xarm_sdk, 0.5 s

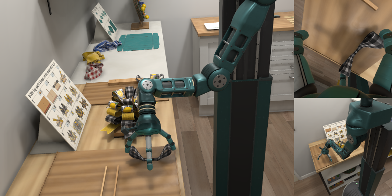R 282 -412 920, 17 0 -98, -98 -2 -17, 148, tips 0 -95 145, 85 49 144, -85 49 144. Base. Camera 1308 -349 1633, -90 -5 -42, -2 100 -7
arm.set_servo_cartesian([282.4, -412.2, 920.4, -170.0, 0.1, -88.8])
arm.set_gripper_position(850)
arm.move_thumb(0.0, -94.6, 144.8)
arm.move_index(84.9, 49.0, 143.7)
arm.move_middle(-84.9, 49.0, 143.8)
base.move(0.0, 0.0, 0.0)

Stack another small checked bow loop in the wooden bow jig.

arm.set_servo_cartesian([278.9, -415.7, 957.5, -169.9, 0.1, -89.8])
arm.move_thumb(0.0, -94.9, 144.6)
arm.move_index(78.9, 45.8, 147.1)
arm.move_middle(-77.5, 45.4, 147.8)
base.move(0.2, 0.0, 0.0)
